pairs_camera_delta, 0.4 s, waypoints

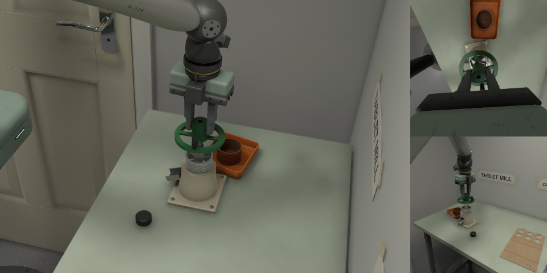R -9 -22 1053, -4 79 61, 94 24 -25, 31. Camera 806, 4 -79 -62

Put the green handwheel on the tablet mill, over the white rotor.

position x=+0 y=+8 z=+6 grip=-31
